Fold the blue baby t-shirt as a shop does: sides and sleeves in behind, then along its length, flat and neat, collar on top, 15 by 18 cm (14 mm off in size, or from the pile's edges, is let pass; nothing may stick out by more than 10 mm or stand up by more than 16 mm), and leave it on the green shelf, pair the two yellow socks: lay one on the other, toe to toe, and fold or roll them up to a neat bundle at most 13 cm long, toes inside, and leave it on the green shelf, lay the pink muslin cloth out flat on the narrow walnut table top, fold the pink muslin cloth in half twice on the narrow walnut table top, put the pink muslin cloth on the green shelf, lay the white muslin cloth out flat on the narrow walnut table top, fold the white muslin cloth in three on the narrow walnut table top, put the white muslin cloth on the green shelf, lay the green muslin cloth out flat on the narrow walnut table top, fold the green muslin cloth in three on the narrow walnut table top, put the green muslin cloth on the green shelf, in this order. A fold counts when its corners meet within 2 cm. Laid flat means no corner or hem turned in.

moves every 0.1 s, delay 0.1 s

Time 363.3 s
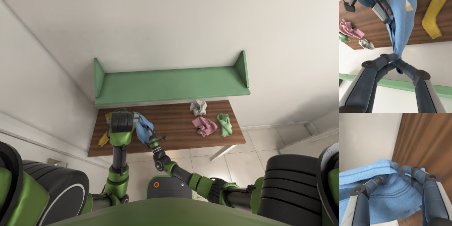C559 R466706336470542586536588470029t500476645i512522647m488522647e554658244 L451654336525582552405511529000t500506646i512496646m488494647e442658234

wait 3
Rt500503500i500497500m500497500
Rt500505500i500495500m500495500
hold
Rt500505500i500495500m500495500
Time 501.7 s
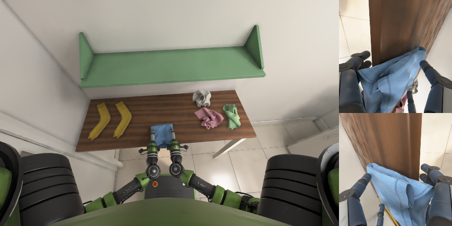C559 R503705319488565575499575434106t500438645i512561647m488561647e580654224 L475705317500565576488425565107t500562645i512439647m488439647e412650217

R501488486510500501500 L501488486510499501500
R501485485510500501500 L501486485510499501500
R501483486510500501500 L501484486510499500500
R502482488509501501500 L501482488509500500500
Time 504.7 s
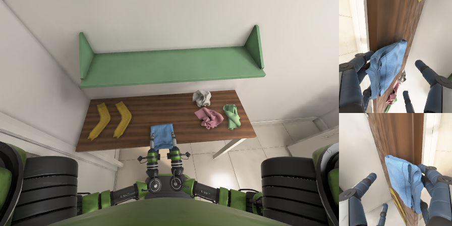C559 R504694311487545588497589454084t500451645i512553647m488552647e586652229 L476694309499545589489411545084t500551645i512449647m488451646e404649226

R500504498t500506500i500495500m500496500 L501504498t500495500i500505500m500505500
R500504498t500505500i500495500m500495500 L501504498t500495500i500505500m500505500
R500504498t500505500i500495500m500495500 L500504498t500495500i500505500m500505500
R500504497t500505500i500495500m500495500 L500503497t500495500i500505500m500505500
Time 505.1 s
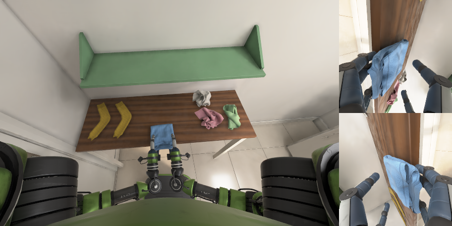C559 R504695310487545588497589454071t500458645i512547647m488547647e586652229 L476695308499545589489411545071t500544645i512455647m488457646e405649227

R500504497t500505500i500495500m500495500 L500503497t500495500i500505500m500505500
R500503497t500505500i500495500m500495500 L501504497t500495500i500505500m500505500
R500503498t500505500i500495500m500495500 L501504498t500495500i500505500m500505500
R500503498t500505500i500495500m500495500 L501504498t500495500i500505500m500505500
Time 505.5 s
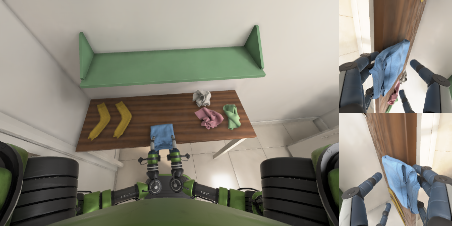C559 R504696309487545588497589454062t500463645i512542647m488542647e586652230 L476696307499545589490411545062t500539645i512460647m488461646e405649228

R500504498t500505500i500495500m500495500 L501503498t500495500i500505500m500505500
R500504497t500505500i500495500m500495500 L501503498t500495500i500505500m500505500
R500504497t500505500i500495500m500495500 L501504498t500495500i500505500m500505500
R500504497t500505500i500495500m500495500 L501504497t500495500i500505500m500505500
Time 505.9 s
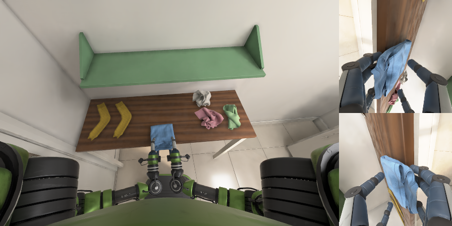C559 R504698309487545588497589454051t500469645i512536647m488537647e586653230 L476698307499545589489411545051t500534645i512466647m488467646e405649229

R500503498t500505500i500495500m500495500 L500504497t500495500i500505500m500505500
R499503498t500505500i500495500m500495500 L500504497t500495500i500505500m500505500
R499503498t500505500i500495500m500495500 L500504498t500495500i500505500m500505500
R500504497t500505500i500495500m500495500 L501503498t500495500i500505500m500505500
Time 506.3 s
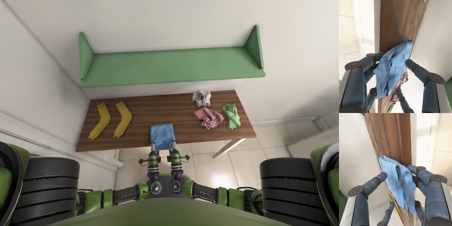C559 R503699308487545588497589454039t500474645i512531647m488531647e585653231 L476699306499545589490411545039t500528645i512471647m488472646e405649230

R500504497t500505500i500495500m500495500 L501503498t500495500i500505500m500505500
R501504497t500505500i500495500m500494500 L501503497t500495500i500505500m500505500
R500504498t500505500i500495500m500494500 L500504497t500495500i500505500m500505500
R500504498t500505500i500495500m500494500 L500504497t500495500i500505500m500505500
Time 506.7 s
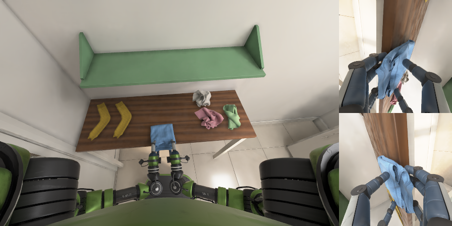C559 R503700307487545588497589454028t500480645i512525647m488525647e585653231 L477700305499545589489411545028t500522645i512477647m488478646e406650230

R500503498t500505500i500495500m500494500 L500504498t500495500i500505500m500505500
R500503497t500505500i500495500m500494500 L501503498t500495500i500505500m500505500
R500503497t500505500i500495500m500494500 L501503498t500495500i500505500m500505500
R500504497t500505500i500495500m500494500 L501503497t500495500i500505500m500505500
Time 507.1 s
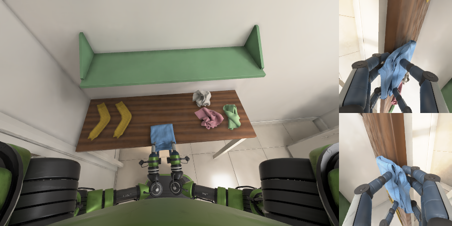C559 R503701307487545588497589454016t500486645i512520647m488519647e585653232 L477701305499545589489411545017t500516645i512482647m488483647e406650231

R500504497t500505500i500494500m500494500 L501504497t500495500i500505500m500505500
R500504498t500505500i500494500m500494500 L501504497t500495500i500505500m500505500
R500504498t500505500i500494500m500494500 L501504498t500495500i500506500m500505500
R500504498t500506500i500494500m500494500 L500504498t500495500i500506500m500505500
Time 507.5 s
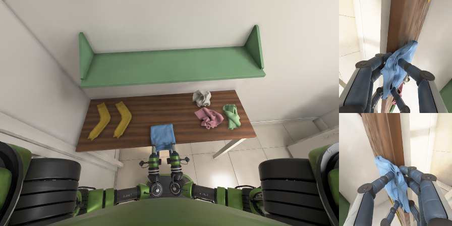C559 R503703306487545588497589454006t500490646i512514647m488513647e585653232 L477703304499545589490411545007t500512646i512487647m488488647e406650232

Rt500502499i500494499m500493499 Lt500494500i500506500m500506500
Ri500493500m500492499 Lt500498499i500507499m500506499
Ri500493499m500491498 Li500508499m500507499
Ri500493499 Li500508499m500508499
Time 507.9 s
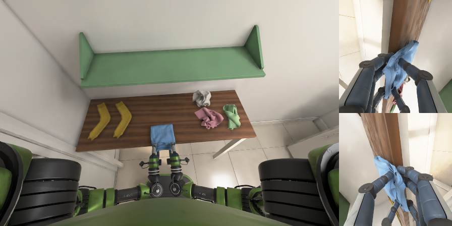C559 R503703306487545588497589454004t500487647i512509648m488508648e584653233 L477703304499545589490411545005t500514647i512492648m488492648e407650233

Ri500492499m500492499 Li500508499
Ri500492499 Lt500494498i500504499m500503499
Rt500509496i500494497m500493497 Lt500484494i500510495m500509495
Rt500519492i500487494m500486493 Lt500476488i500516491m500516491
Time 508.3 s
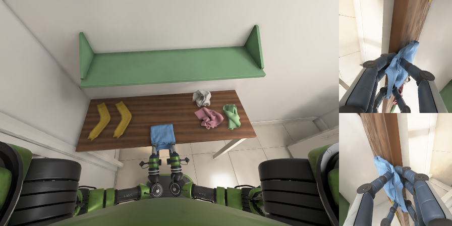C559 R503703306487545588497589454003t500486647i512505648m488506649e584653233 L477703303499545589490411545003t500515647i512495648m488494648e407650233

Rt500528486i500482490m500480489 Lt500471484i500521488m500520489
Rt500529484i500480489m500479488 Li500520489
Lt500472485
Rt500528485i500482490m500480489
R500499500t500518490i500492494m500490493
R500498501499500500500t500499497i500510499m500509498
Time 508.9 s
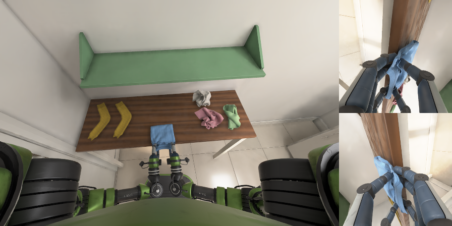C559 R503703306487545588497589454001t500487646i512505647m488506647e584653233 L477703304499545589489411545001t500513646i512495647m488496647e407650232

R500497502498500500500t500485499i500517499m500516499
R500496503497500500500t500482500i500521500m500521500
R500495503496500500500t500481501i500520501m500520501
R501494503496500500500t500492500i500512500m500512500
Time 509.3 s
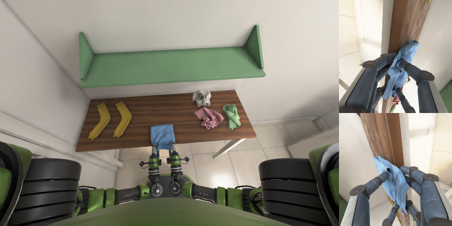C559 R503702306487548587497588452035t500471645i512524646m488524646e585653232 L477703304499545589489411545001t500513646i512495647m488496647e407650232

R501494503495500499500t500499500i500505500m500505500
R500494503495500499500
R500495503495500499500
R500495503495500500500m500499500
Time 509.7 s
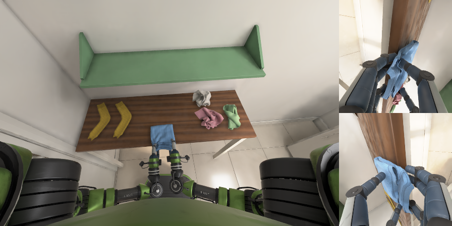C559 R503701307487552584498585447042t500470645i512529646m488529646e586652230 L477703304499545589489411545001t500513646i512495647m488496647e407650232

R500495504494499500500
R500495504494499500500
R500496505493500499500
R500496504494500499500
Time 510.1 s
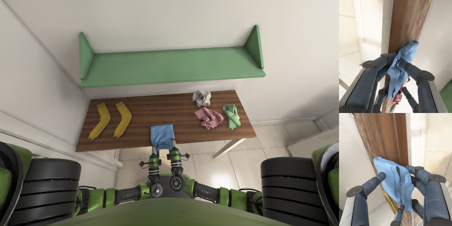C559 R503699309487558580498581441041t500470645i512529646m488528646e587652228 L477703304499545589489411545001t500513646i512495647m488496647e407650232

R500497503495500499500
hold
hold
hold
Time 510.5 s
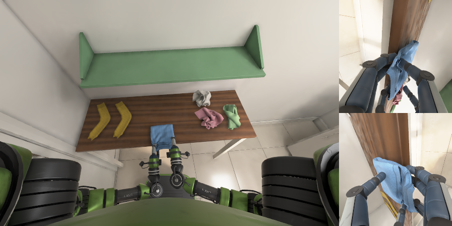C559 R503699309487562578499578438041t500470645i512529646m488528646e587652227 L477703304499545589489411545001t500513646i512495647m488496647e407650232

hold
R500501499498500500500t500508500i500492500m500492500
R500502499496500500500t500502500i500499500m500499500
R500503499495500500500t500510498i500493499m500493499
R500503499494500500500t500505500i500496500m500495500
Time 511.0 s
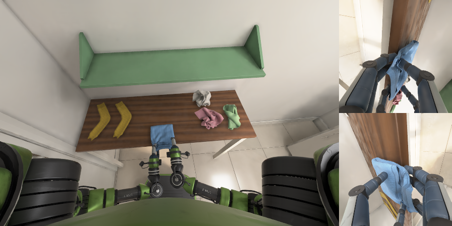C559 R503700309487564575499576435030t500477645i512524646m488524646e587652227 L477703304499545589489411545001t500513646i512495647m488496647e407650232

R500503498494500500500m500496500
R500503498494500499500t500503501i500497501m500496501
R500503498495500499500i500496500m500497500
R500503498496500499500t500507498i500495499m500495499
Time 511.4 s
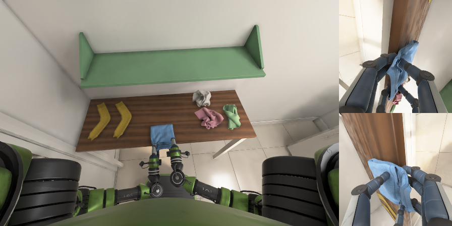C559 R503701309488569572499572431022t500481646i512521647m488520647e587652226 L477703304499545589489411545001t500513646i512495647m488496647e407650232

Rt500515494i500489496m500489496
Rt500516494i500489496m500488496
Rt500508497i500494498m500493498
Rt500501500i500499500m500498500
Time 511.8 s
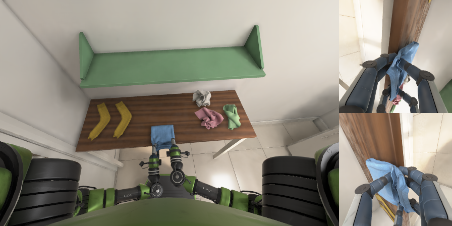C559 R503701308488570570500571429008t500488643i512514645m488514645e587652226 L477703304499545589489411545000t500513646i512495647m488496647e407650232

Rt500499501i500500501m500500501
Rt500498501i500501501m500501501
Rt500498502i500502502m500501501
Rt500498501
Rt500498501m500501501
R500500501
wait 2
Rt500499501
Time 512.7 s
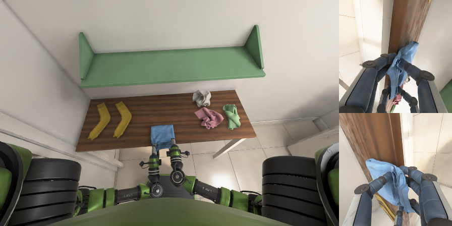C559 R503701309488570570500571429013t500485645i512516646m488515647e587652226 L477703304499545589489411545000t500513646i512495647m488496647e407650232

Ri500501500
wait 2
R500501497506500501500t500505498i500496499m500496499
R501502495513500501500t500513494i500490496m500490496
R501504493519500502500t500520490i500484494m500484493
R500505493521500502500t500520490i500484494m500485493
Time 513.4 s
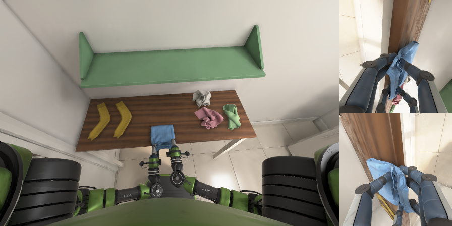C559 R503702308488562577499578437004t500490643i512511645m488510645e587652228 L477703304499545589489411545000t500513646i512495647m488496647e407650232

R500506493519501502500t500518491i500487495
R499506494516500502500
R499505495
R500505497505500501500
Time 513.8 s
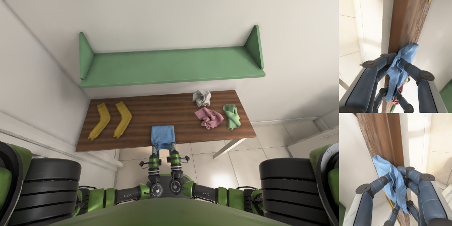C559 R503703306487548587497587452003t500490643i512510644m488510644e585653232 L477703304499545589489411545000t500513646i512495647m488496647e407650232

hold
hold
hold
hold
